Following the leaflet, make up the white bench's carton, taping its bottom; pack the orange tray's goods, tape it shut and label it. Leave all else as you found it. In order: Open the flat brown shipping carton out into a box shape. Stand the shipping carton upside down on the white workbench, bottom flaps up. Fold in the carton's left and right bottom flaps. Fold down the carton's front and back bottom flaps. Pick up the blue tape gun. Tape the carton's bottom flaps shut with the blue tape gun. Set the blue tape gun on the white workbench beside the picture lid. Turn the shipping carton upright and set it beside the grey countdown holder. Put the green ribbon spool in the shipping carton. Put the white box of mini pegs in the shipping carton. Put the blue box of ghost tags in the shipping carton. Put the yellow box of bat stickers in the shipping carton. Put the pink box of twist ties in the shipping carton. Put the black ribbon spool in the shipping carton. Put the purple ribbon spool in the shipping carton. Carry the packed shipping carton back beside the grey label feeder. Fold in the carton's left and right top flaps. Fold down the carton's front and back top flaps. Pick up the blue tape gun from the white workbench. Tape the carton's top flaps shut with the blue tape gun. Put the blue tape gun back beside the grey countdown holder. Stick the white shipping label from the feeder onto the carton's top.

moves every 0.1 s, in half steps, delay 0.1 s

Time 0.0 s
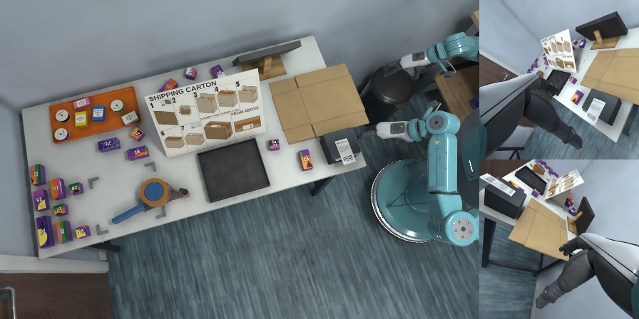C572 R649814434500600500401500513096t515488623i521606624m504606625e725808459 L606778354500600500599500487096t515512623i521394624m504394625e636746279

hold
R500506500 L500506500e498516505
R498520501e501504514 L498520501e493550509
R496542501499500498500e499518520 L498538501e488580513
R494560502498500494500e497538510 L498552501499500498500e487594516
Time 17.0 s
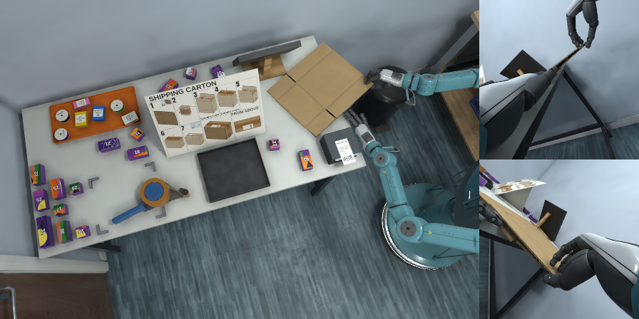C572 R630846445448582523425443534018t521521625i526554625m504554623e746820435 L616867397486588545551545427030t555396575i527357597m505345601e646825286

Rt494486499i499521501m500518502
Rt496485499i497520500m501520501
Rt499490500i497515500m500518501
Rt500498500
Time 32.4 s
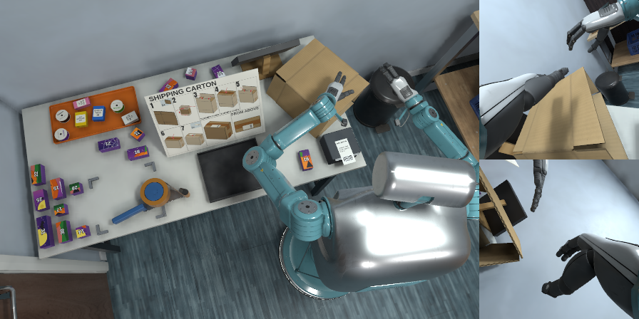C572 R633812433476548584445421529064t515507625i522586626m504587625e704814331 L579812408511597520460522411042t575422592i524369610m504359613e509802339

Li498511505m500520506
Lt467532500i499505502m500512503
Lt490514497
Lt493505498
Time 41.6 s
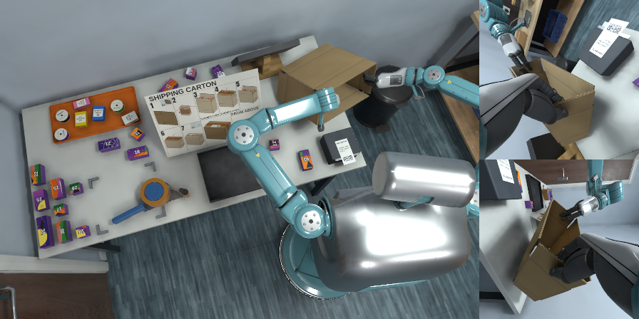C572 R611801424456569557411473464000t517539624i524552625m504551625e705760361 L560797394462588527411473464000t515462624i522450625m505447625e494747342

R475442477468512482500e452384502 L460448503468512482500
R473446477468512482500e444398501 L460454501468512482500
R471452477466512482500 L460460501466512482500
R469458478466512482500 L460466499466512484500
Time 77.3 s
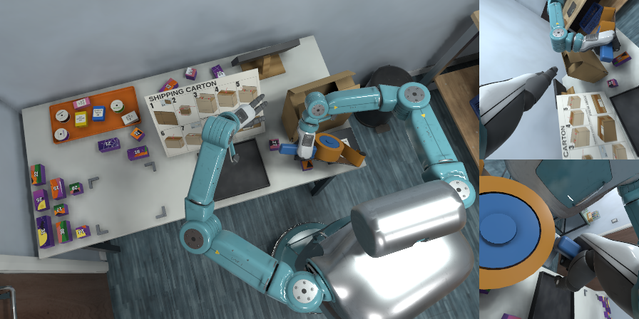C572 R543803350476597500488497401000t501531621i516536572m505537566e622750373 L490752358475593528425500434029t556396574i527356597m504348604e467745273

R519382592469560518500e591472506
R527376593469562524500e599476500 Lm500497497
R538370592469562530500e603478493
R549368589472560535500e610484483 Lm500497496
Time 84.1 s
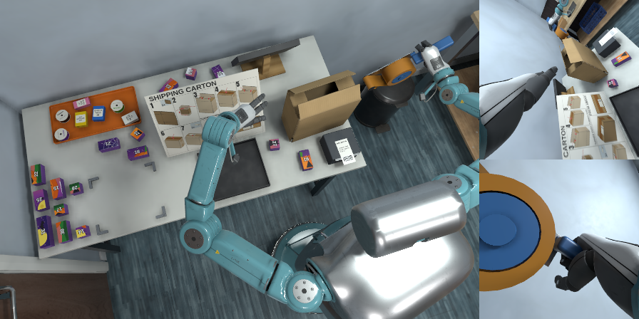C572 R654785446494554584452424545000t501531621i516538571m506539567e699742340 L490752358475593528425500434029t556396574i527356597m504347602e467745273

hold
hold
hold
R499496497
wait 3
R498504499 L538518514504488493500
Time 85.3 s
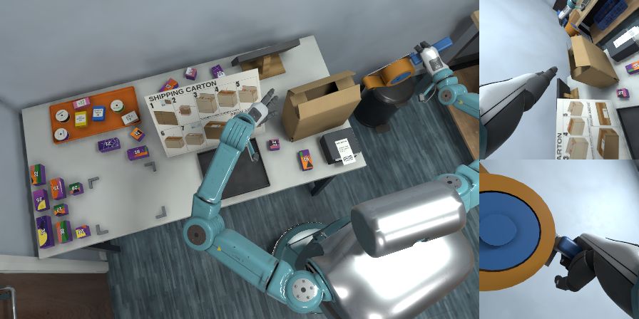C572 R654786446494554584452425545000t501531621i516538571m506539567e699742341 L503758363479593529436510424029t556396574i527356597m504347602e469750276

R500510500 L593546531512472481500
R500510500 L593544531512472483500
R501510498 L595544532512472483500
R501510498 L595544532512472481500
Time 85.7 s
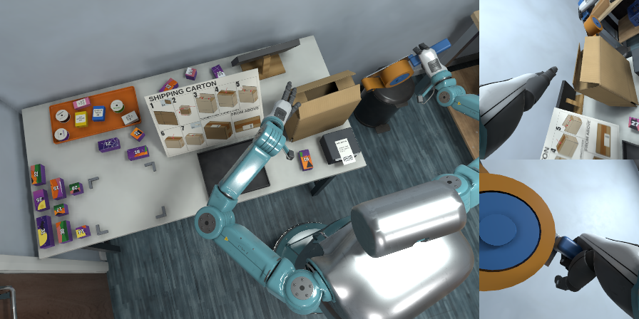C572 R654789446494554584452425545000t501531621i516538571m506539567e699743341 L523768370485593534455524414029t556396574i527356597m504347602e477759283

R498510499 L593546531512472481500
R498510499 L591546531512472483500
R501510498 L591546531512472483500
R501510498 L590548533514470483500e587544532
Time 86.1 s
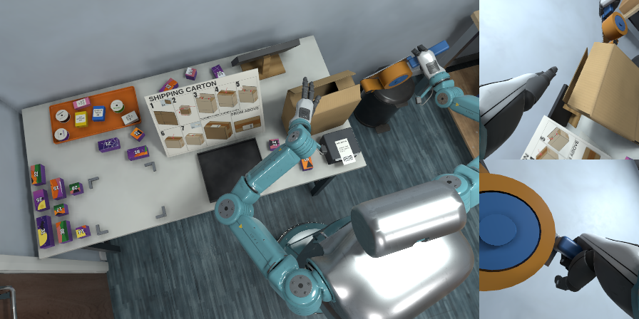C572 R654791446494554584452425545000t501531621i516538571m506539567e698744342 L541776376489592538475534409029t556396574i527356597m504347602e491769293

R501510498 L590552533514472483500e583528528
R500510500 L587556532514472481500e574508530
R500508500499498502500 L579554529514474483500e567494527
L547534517510484488500e543492518
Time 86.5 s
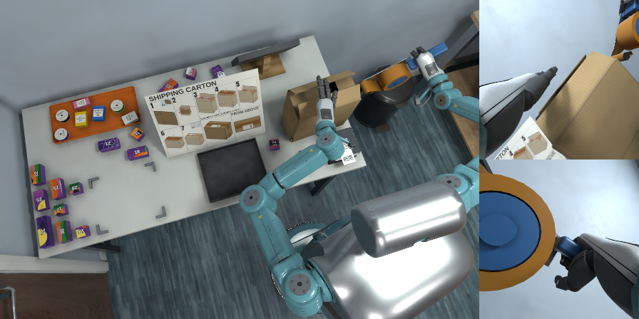C572 R654794446494554584452425545000t501531621i516538571m506539567e697745343 L563788385493589545503545411029t556396574i527356597m504347602e509775299

L517510505504494495500
hold
hold
hold
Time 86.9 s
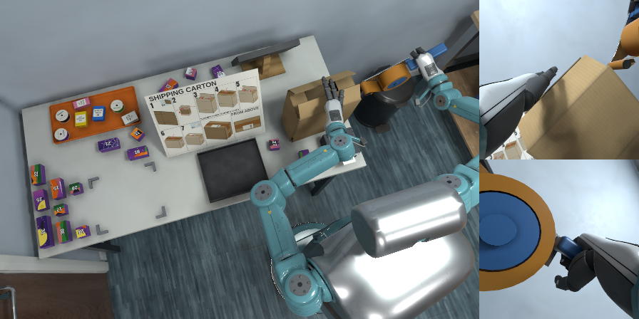C572 R654794446493553584452424544000t501531621i516538571m506539567e697746343 L569793387493587548512548413029t556396574i527356597m504347602e515774302

hold
R497498497 L497514495500498500500e496496501
R494500498497502503500 L498528493e491492503
R492502498 L498534493500498500500e491490503
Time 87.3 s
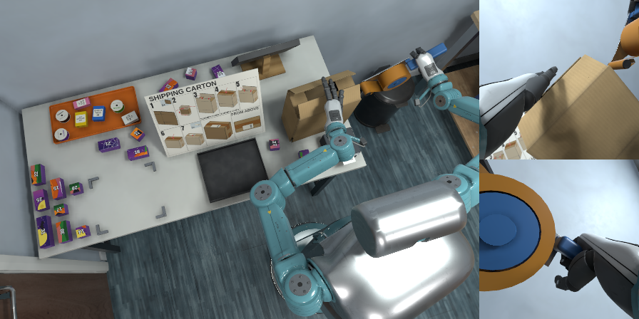C572 R654794446493553584452424544000t501531621i516538571m506539567e697746343 L569794387493587548512548413029t556396574i527356597m504347602e514774302

R492500498 L499536497e496500499
R492498498497500501500 L500536500e502508494
R492500498 L501538498
R494502498497500503500 L499540497
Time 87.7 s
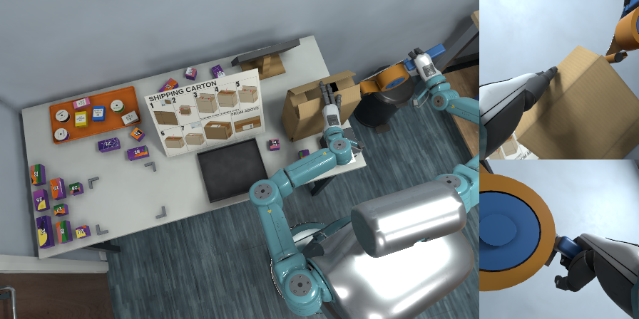C572 R652795446494554584452424545000t501531621i516538571m506539567e697746344 L569801386493587549513549414031t556396574i527355595m504345600e513774302

R494502498 L499542497m500503504
R494500498497502503500 L498540499i500505506m500503505
R494500500 L498538499
R494502500 L497534501m500507508
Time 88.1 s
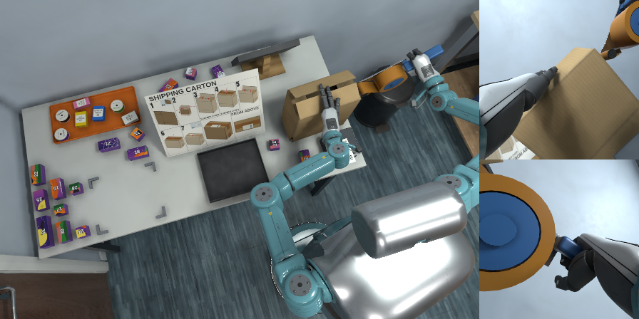C572 R651795445494554584453424545000t501531621i516538571m506539567e697746344 L569806386493586551513551415034t556396574i527352591m504342596e514777300

R494502500496500501500 L497532501m501509511
R494502500 L497530501i500506508m500509511
R494498500497502503500 L498528499i500507509m500508509
Li500508509
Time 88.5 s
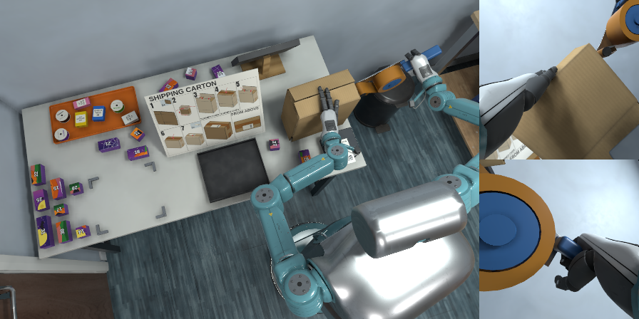C572 R650796445494555583453425546000t501531621i516538571m506539567e696746344 L569809386493586551513552415032t556396573i527353592m504344599e514779299

Lt500501502i500508510
R499500502 Li500509510m500507508
Lt500502503
Lt501502503i501507507m500507507
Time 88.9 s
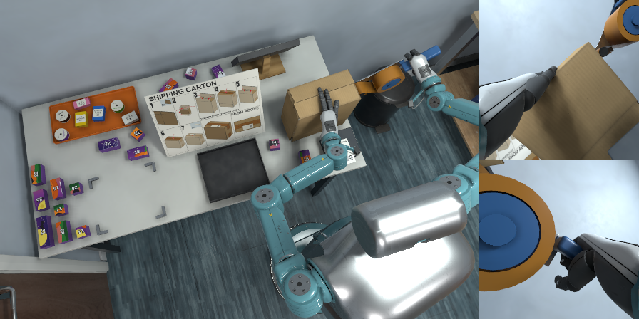C572 R649796445494555583454424547000t501531621i516538571m506539567e696747345 L569810386493586551513552415030t556395573i527355595m504346601e514779299

Li500507507
R499500502 Lt500502503i500508507
hold
hold
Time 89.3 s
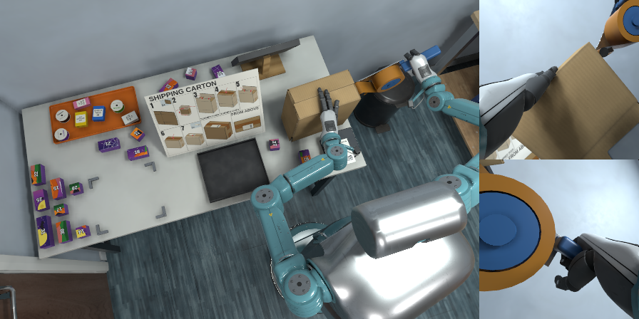C572 R649796445494555583454424547000t501531621i516538571m506539567e696747345 L569810386493586551513552415029t556396574i527357597m505348603e514779299

hold
R478500495
R461500492 Lt499501502i500506507
R464496493
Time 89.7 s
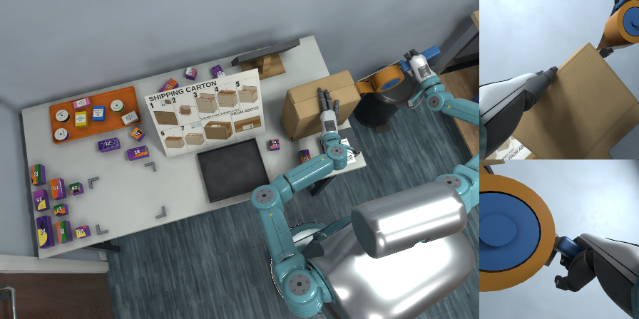C572 R647796444494555583454424547000t501531621i516538571m506539567e696747345 L569810386494586551513552415028t556396574i527358597m505348603e514779299

R478496495497498501500 Lt498501502
R484496497 L498520499
R484498497i499501497m499502494 Lt501501503m500504505
Ri499502496m498502492 Lt502502503
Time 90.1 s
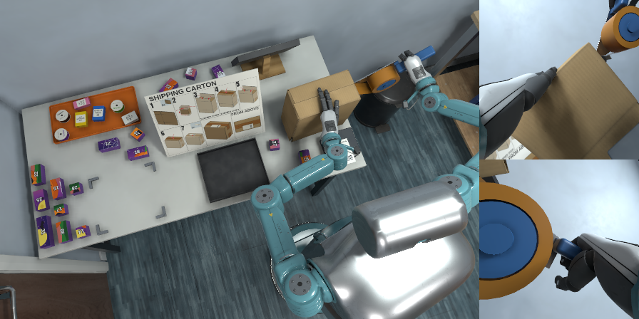C572 R643795444494555583453425546000t500531621i516538571m506539567e695748345 L569810386493586551513552416028t554396574i526357598m504348603e514779299

Rm498502491 Lm501504504
R494500498m500501490 Lt499501503m501503504
Rm502501489 Lt500501503i501506506m501503503
R494498498i500502497m504501489
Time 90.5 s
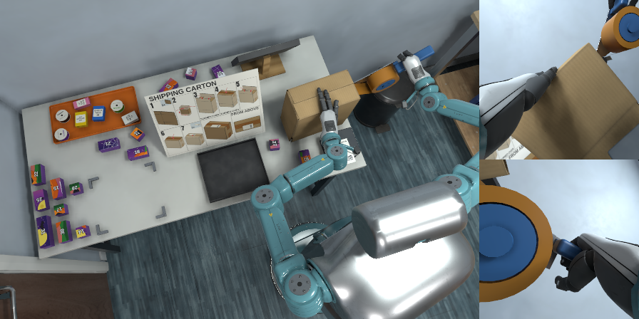C572 R642795443494555583453425546000t500531621i515538571m504539567e695748346 L569810386494586551514552416028t555396574i526357598m504348603e514779299

R494488498 Lt501502502
R494476500 Lt501502503i502504505m501502502
R494470500m501503497 Lt501502502i502504504
R494468498m501504496 Lm501502501
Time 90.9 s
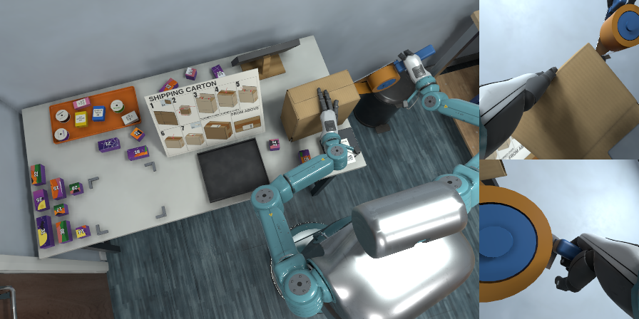C572 R642793443494555583453425546000t500530621i515538571m505538566e696746345 L569810386493586551514552416028t555396575i526358599m504348604e514779299

R496470499 Lt501502503m501502501
R496466501m502503494 Lt501502502i502503503m501502500
R494454500499502497500m503502492
R490442497504502489500m503502491 Lt501502503i501503503m501502500
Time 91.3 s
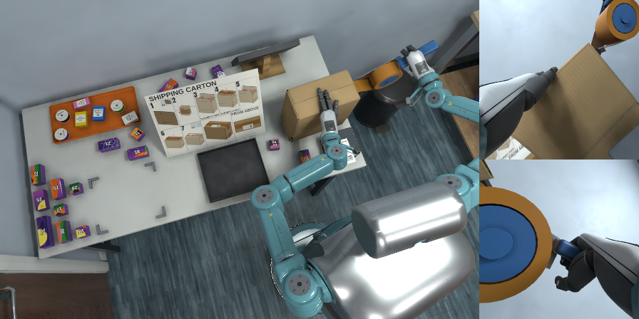C572 R642787443494555583453425546000t500530621i515539572m505539568e697744343 L569810386493586551514552416028t555396575i527358599m504348604e514779299

R483432495506500481500 Lt500502503i501503503m501502500
R477428493508500473500 Lm500503501
R471430491510500469500 Lt501502503m500503502
R468436488510500469500 Lt501502503
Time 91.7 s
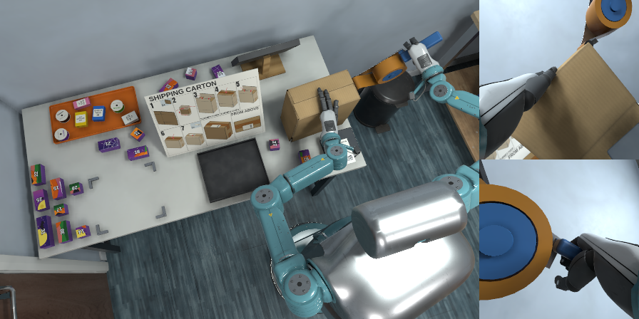C572 R640773442503550587441431542000t501531621i515539571m505539567e699740341 L569810386494586551514551415028t555396574i527356597m505348601e514779299

R464442487510500469500 Lm500501501
R462446488510500469500 Lt501502503m500502503
R458450487510500469500 Lm500501502
R456454486510500468500 Lt501503504m500502504
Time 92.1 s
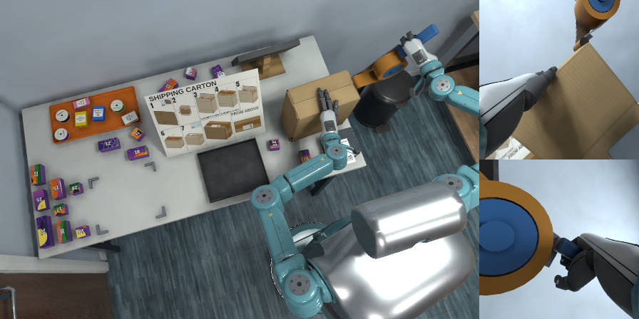C572 R633760440514540591426443536000t502532621i516539571m506539567e699739341 L569810386494586551514551415028t555396574i527356596m505348600e514779299

R453458483510500468500 Lt502503504
R449460482510500468500 Lm499503505
R445464482512500468500 Lt502503504i501504505
R443468482513500466500
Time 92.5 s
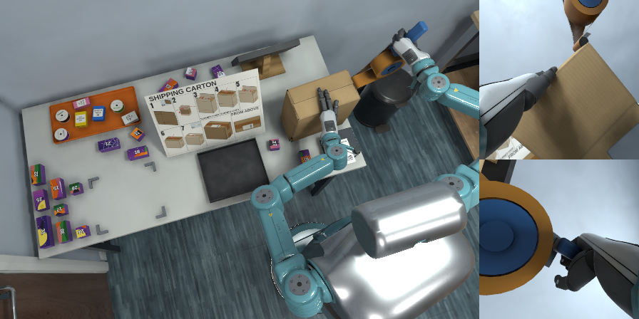C572 R624750436522527594414460532000t502532621i516539571m506539567e696742345 L569810386494586551514551415029t555396574i527357597m505347602e514779299

R441472481511500466500 Lt502504504m500502503
R439474481510500468500 Lt503504504
R438478478510500468500 Lt503504504i501503503m500502502
R440482479510500469500 Lt503503503m500501501
